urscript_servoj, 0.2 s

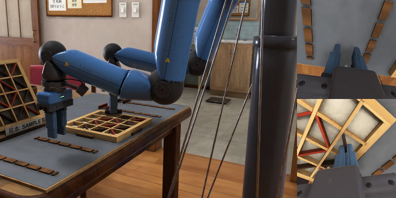R joints -22 11 90 0 -102 -23, 475 -56 773, 0 0 -100, 71 -70 0, 4. L joints 17 0 109 0 -110 -16, 417 318 802, 0 0 -100, 1 -100 0, 26. Torso joints 652. Base. Camera -249 1004 1120, 46 -86 -23, -88 -47 1
servoj([-0.3826, 0.1998, 1.5772, 0.0012, -1.7796, -0.4062]) # right
rq_move(245) # right
servoj([0.2952, 0.0081, 1.9057, 0.0003, -1.9113, -0.2878]) # left
rq_move(184) # left
set_torso([0.652])
set_base([0.000, 0.000, 0.0000])

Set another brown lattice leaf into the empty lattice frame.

servoj([-0.3828, 0.2012, 1.5752, 0.0019, -1.7788, -0.4081]) # right
rq_move(255) # right
servoj([0.2960, 0.0083, 1.9049, 0.0008, -1.9110, -0.2884]) # left
